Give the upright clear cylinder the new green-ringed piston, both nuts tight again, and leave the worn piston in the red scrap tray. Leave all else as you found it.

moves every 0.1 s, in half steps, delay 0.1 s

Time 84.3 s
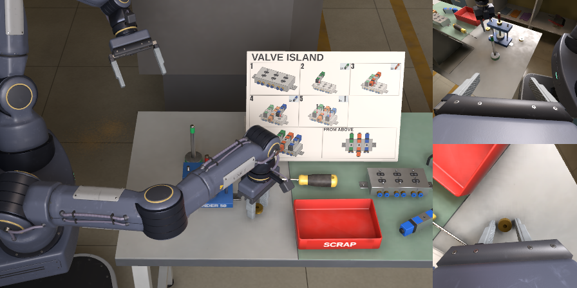C543 R527810521500600500436500423044e474746464 L451767603535565433409506458110e371683617

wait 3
R500482500
R498462500500504500528
R496432500500528500500
R494408500500556500500e492458506
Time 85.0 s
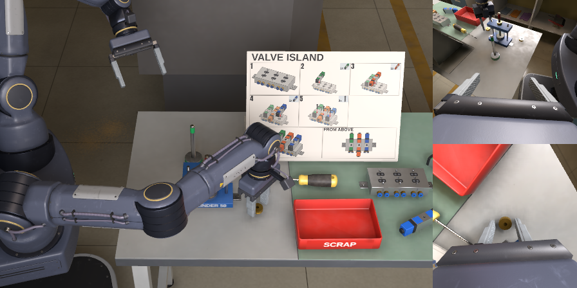C543 R527806521500600500435500424044e473744464 L451767603535565433409506458110e371683617

R488384502500586500500e488444510
R480378506500604500500e484436514
R468382512500614500500e480434514
R458390516500618500500e476436512
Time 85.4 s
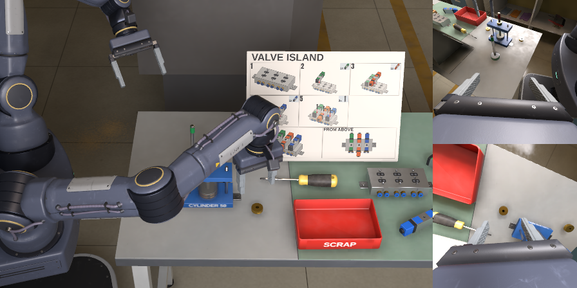C543 R525785522500600500405500468072e471732466 L451767603535565433409506458110e372683617

R444406520500618500500e474438506
R432420524500618500500e470440502
R420452528500612500500e470448494
R414486530500606500500e472458490
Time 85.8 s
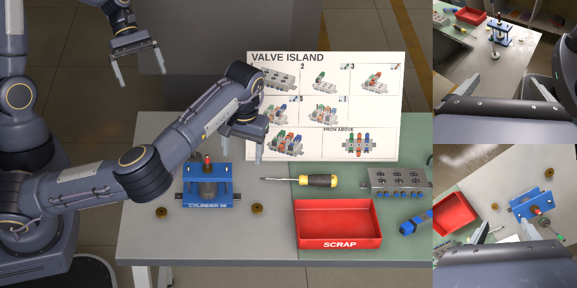C543 R515765526500600500413500549072e465719466 L451767603535565433409506459110e372683617

R418532528500602502500e480474486
R432568524502598502500e490488488
R454590516502586500500e500502492
R474592508500568500500e508512496
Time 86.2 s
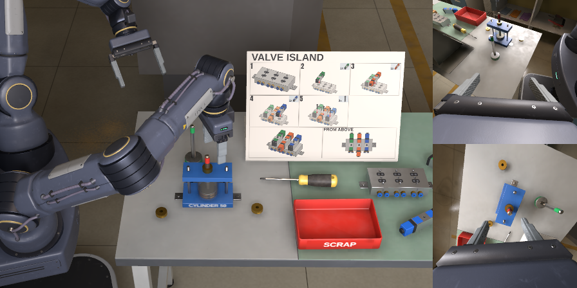C543 R499770532500600499468501595072e460712464 L451767603535565433409506459110e372683617

R488574502500540502500
R496550498502516500500
R498530498
R498516498500500500460
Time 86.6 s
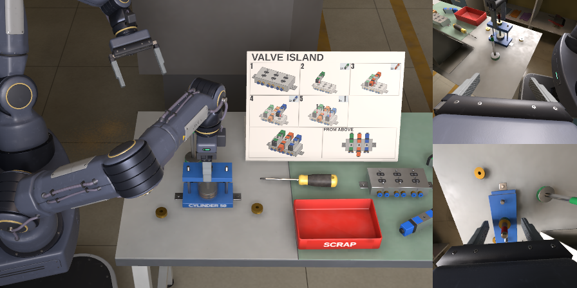C543 R495785533500600499500501600072e462715463 L451767603535565433409506458110e372683617

R498506500500498500460
R498500500500498500460
hold
hold
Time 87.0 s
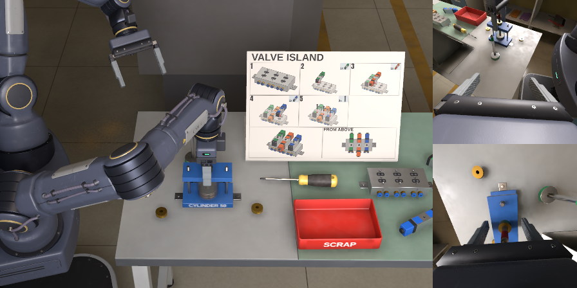C543 R495787533500600500500500600072e462715463 L451767603535565433409506458110e372683617

R500500500500500500460
R500500498500500500490
R498500498500500500490
R498500498500500500490
hold
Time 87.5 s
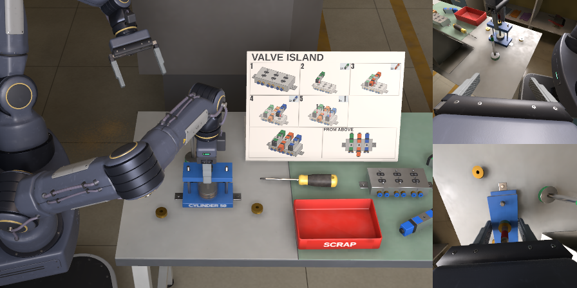C543 R495787533500600499500501600056e462715464 L451767603535565433409506458110e372683617

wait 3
R498488498
R498474498
R498462500
R498458500
R500446500e492488502
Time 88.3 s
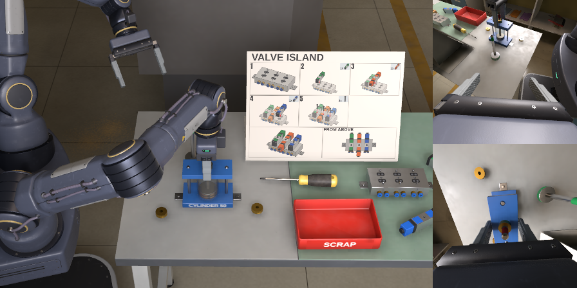C543 R495784533500600499500501600056e461714464 L451767603535565433409506458110e372683617

R500434500e490486502
R498430500
R498436496
R500452480500502500500
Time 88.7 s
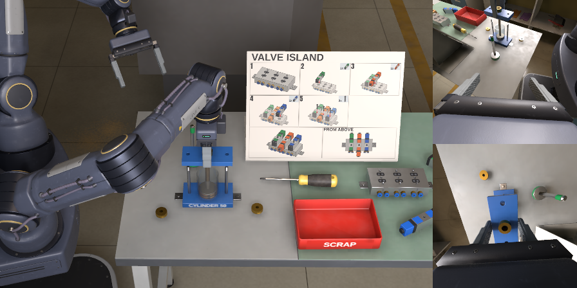C543 R495772533500600500500500600056e459710464 L451767603535565433409506459110e372683617

R502474460
R506506432500504500500e480498450
R508532410500506500500e476504434
R510558402500508500500e476508432
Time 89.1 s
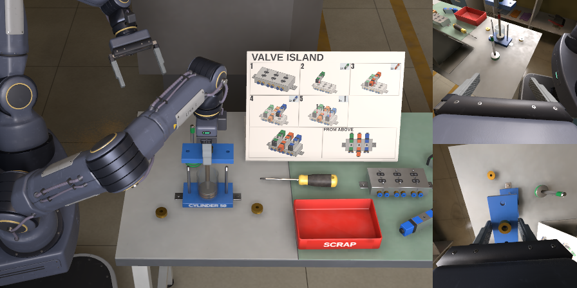C543 R496767526500600500501500600056e455707459 L451767603535565433409506459110e372683617

R506578412500508500500e482514442
R506596428500508500500e494526452
R504604448500508500500e506534466
R502608466500508500500e518540478
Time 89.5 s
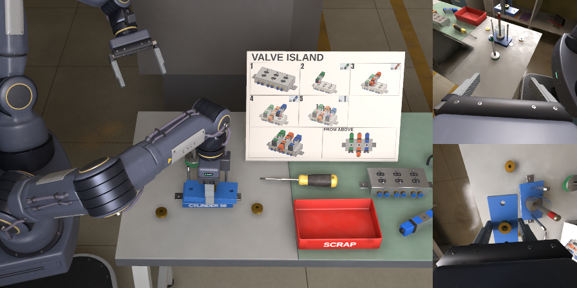C543 R498782508500600500507500600056e451710446 L451767603535565433409506458110e372683617

R498598482e522540488
R498572492500502500500
R498546498
R498524500
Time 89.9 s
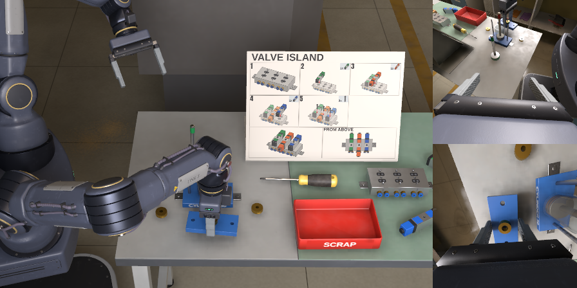C543 R499803503500600500511500599056e455718443 L451767603535565433409506458110e372683617

R498516500500500498516
hold
R498500500
hold
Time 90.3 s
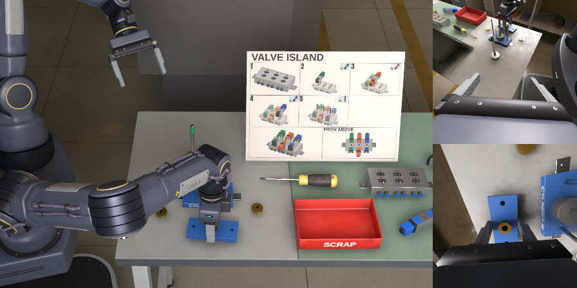C543 R499807503500600500511500599056e456720443 L451767603535565433409506458110e372683617

hold
hold
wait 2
R498484500
R498464500500498498468
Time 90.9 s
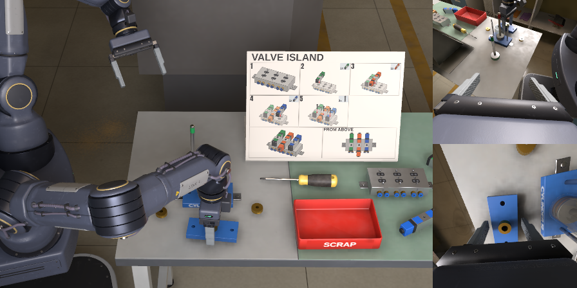C543 R499807503500600500511500599072e456720443 L451767603535565433409506458110e372683617

R500432504504490492500e474470492
R500408510508480482500e458458484
R496392522510470472500e444446482
R490388536510462464500e436442486
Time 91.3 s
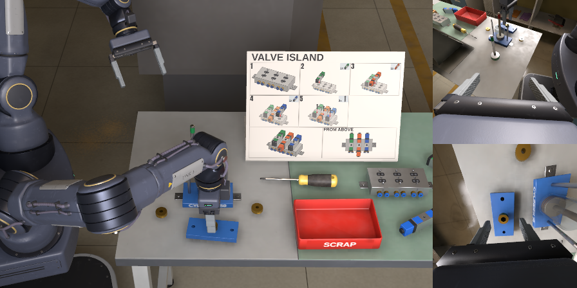C543 R499792504509600504501496600049e447711441 L451767603535565433409506459110e372683617

R484394556510460460500e440444494
R478406572508460458500e450452504
R474432588506462458500e470462518
R472464592502468464500e494476528
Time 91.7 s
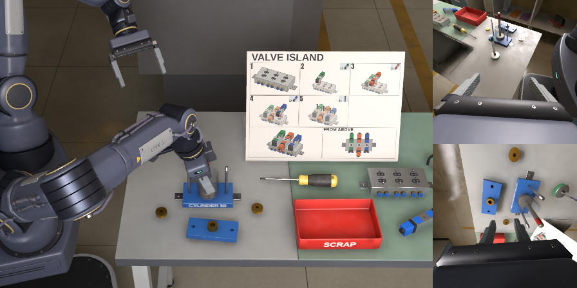C543 R496773515531594515475493597040e438702440 L451767603535565433409506459110e372683617

R480496578502476472500e516492532
R492520556500484482500
R510540532500492492500
R522550522
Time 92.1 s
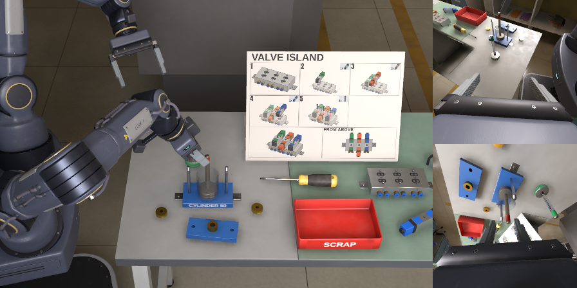C543 R492771530547586522457500590040e440699446 L451767603535565433409506458110e372683617

R526550514
R524544512
R516530506
R510520502502500498460
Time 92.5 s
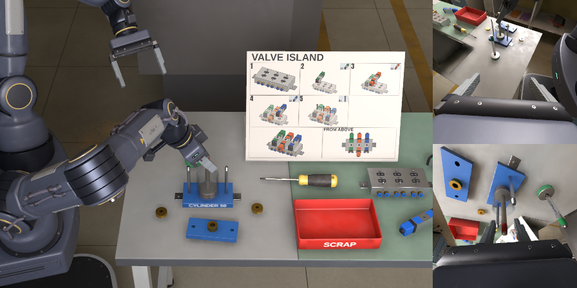C543 R498782535547585523456500590040e450706451 L451767603535565433409506458110e372683617

R502508500
hold
hold
hold
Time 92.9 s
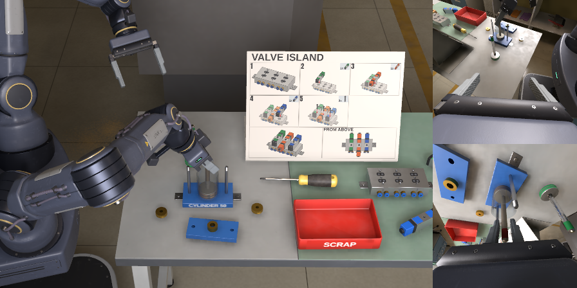C543 R499784535548585524456500590016e450706451 L451767603535565433409506458110e372683617

hold
hold
hold
R498478500e496498498
R500456500e488490496
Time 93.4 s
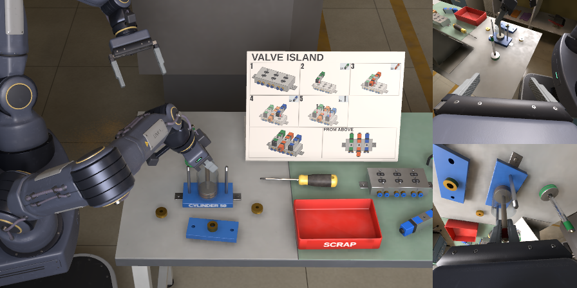C543 R499784535548585524456500590011e450706451 L451767603535565433409506458110e372683617

R500436500e480482496
R498426500500500500500e476480496
R498422500e476478496
R500424498e478480498
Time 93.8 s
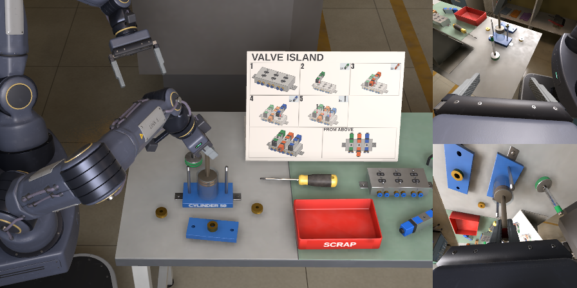C543 R499769535548585523456501590011e445702449 L451767603535565433409506458110e372683617

R514426492500502500500e484486498
R536430484500506500500
R568442472500508500500
R594452462500508500500
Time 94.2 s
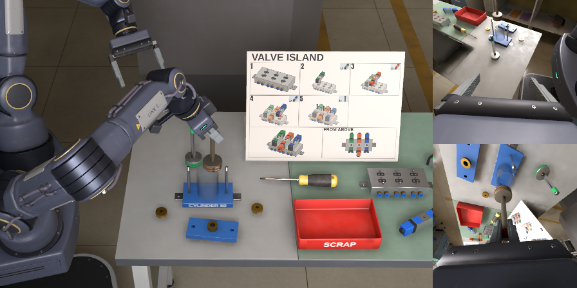C543 R506755532548585522458500591011e443700449 L451767603535565433409506458110e372683617

R608470456500510500500e536532506
R612480454500512498500e544538512
R614494452500512498500
R618502450500512498500
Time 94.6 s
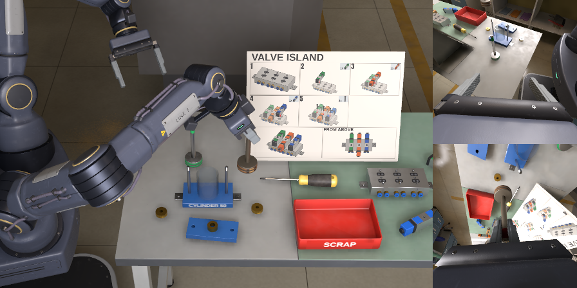C543 R530751523549585518465500594011e452708452 L451767603535565433409506458110e372683617

R616512454500512498500
R614522454500514498500
R610536456500512498500e552558538
R602548458500512498500e552564542
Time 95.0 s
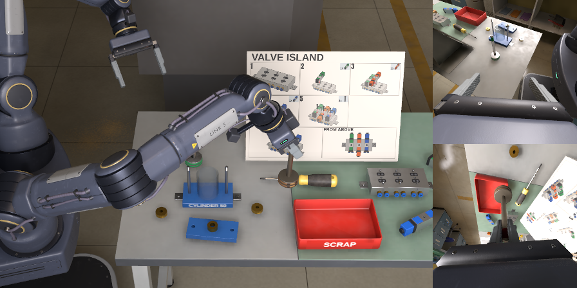C543 R551754514550585514473500596011e459714457 L451767603535565433409506458110e372683617

R584566464500510498500e544564534
R562574474500508498500
R536564484500506498500
R514544494500504498500
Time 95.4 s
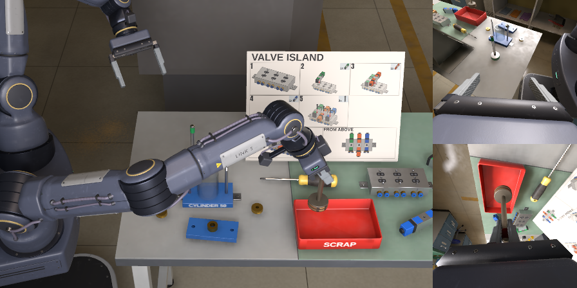C543 R568770507551585511479500598011e469728464 L451767603535565433409506458110e371683617

R502522498
R498506500
hold
hold
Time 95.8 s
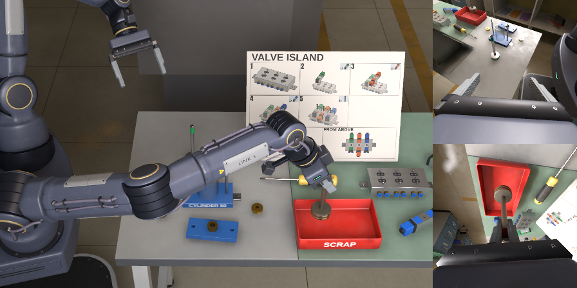C543 R568773507552585510480500598011e469730463 L451767603535565433409506458110e371683617

R498516500
R498536500
R498554498
R496552498
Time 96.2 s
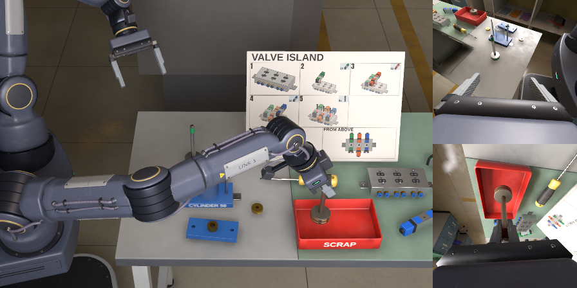C543 R568778507552585510480500598011e469731463 L451767603535565433409506458110e371683617

R496544500
R498528500500500500529
R498512500
hold
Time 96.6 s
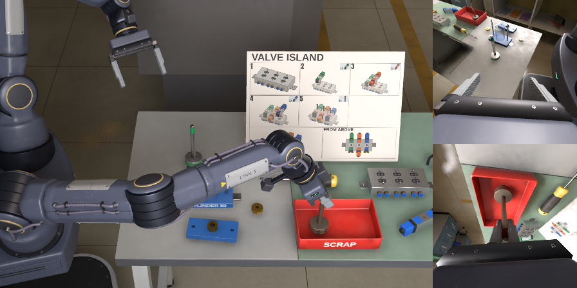C543 R568787507552585510480500598011e470734461 L451767603535565433409506458110e371683617

R496498500
hold
hold
hold
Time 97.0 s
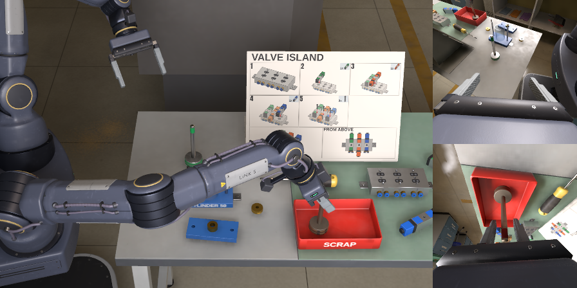C543 R568787507552585510480500598040e470734461 L451767603535565433409506458110e372683617

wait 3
R488482498e496496492
R478464496e490484484
R468446492
R462444494
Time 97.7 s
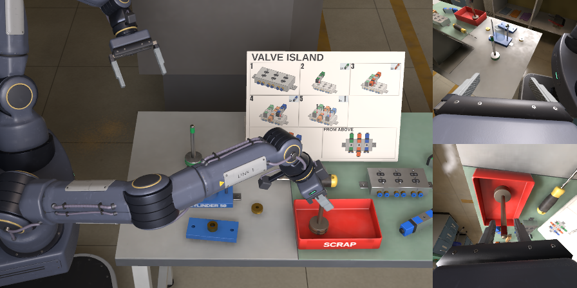C543 R566783507552585510480500598040e469732459 L451767603535565433409506459110e372683617

R454456506500498500500
R446474522498494502504
R428484542498490504500
R412488558498486506500e480470490
